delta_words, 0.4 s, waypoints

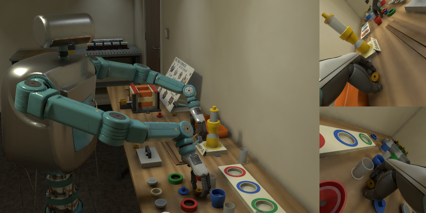R 141 683 1051, 1 100 0, 47 -1 -88, 42, tips 15 18 124, 21 75 125, 4 75 125. L 187 683 1551, 0 100 0, -47 0 88, 42, tips 15 -18 125, 21 -76 126, 4 -75 126. Base. Camera 699, 0 32 95, 100 1 0

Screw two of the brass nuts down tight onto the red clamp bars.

R up 1 away 1 close 1t500502500i500498500m500498500 L right 0 close 2t500497500i500503500m500503500 B500500500
